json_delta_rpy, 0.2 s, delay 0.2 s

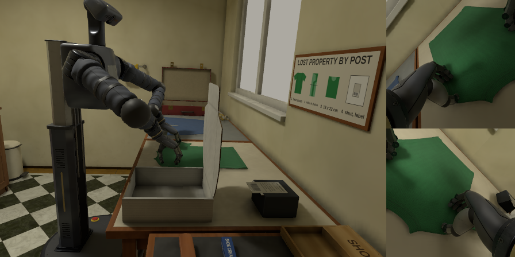R 395 -73 16, 1 0 -100, 99 16 1, 48, tips 16 14 124, 22 78 126, 4 78 125, -13 78 122, -27 80 109. L 378 151 16, 1 0 -100, -100 1 -1, 47, tips 15 -16 124, 21 -79 126, 5 -78 125, -13 -78 122, -28 -80 110. Base. Camera 495 -1186 442, 0 97 -23, 100 1 5

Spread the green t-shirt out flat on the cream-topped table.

{"right": {"position": {"x": -1.1, "y": 0.2, "z": -0.1}, "thumb": {"thumb_x": -0.8, "thumb_y": 1.0, "thumb_z": 1.0}}, "left": {"position": {"x": -2.3, "y": -0.1, "z": 0.3}, "grip": 0.50, "index": {"index_x": 0.1, "index_y": 1.1, "index_z": -0.1}, "middle": {"middle_x": -1.0, "middle_y": 0.6, "middle_z": 1.0}}}
